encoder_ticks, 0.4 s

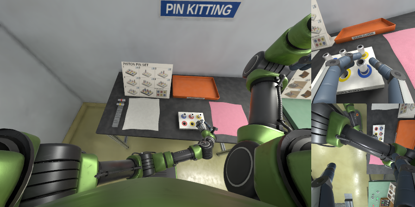R joints 28 84 123 20 115 -14, 235 -344 1501, 0 0 -100, 100 0 0, 126, tips 0 -75 146, 12 74 147, -12 74 147. L joints -77 20 71 -45 -42 141, 397 -350 935, 94 -3 -34, -15 -94 -31, 25, tips 0 22 146, 12 -12 145, -12 -27 147. Torso joints 663. Base. Head 0 57. Camera 103 -3 1655, 54 0 -84, 0 -100 0
2372,3004,3452,2273,3354,1889,126,0,-75,146,12,74,147,-12,74,147,1173,2278,2852,1541,1576,3652,25,0,22,146,12,-12,145,-12,-27,147,663,0,0,2048,2047,2700

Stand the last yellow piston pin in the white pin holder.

2372,3004,3452,2273,3354,1889,126,0,-75,146,12,74,147,-12,74,147,1173,2277,2868,1552,1566,3637,29,0,25,145,12,-23,147,-12,-23,147,663,0,0,2048,2047,2700
